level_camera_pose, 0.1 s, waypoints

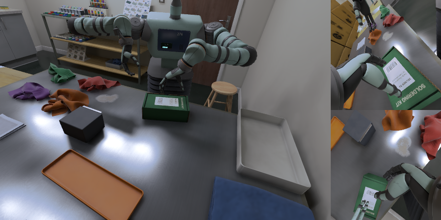R -123 307 722, 67 49 -56, -52 85 13, 46, tips 13 10 105, 18 69 106, 3 69 105. L 58 374 669, 11 99 -1, 99 -11 0, 81, tips 13 6 104, 18 -86 105, 3 -87 106. Base. Camera 509, 4 59 80, 100 -7 0
R469577430567549444448585513046t500500500i500500500m500500500 L515593417511599499599489500081t500500500i500500500m500500500 B500500500

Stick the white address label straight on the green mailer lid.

R470575430567550444448584513079t500483500i500515500m500516500 L530585418506600500600493506080i500501500m500501499
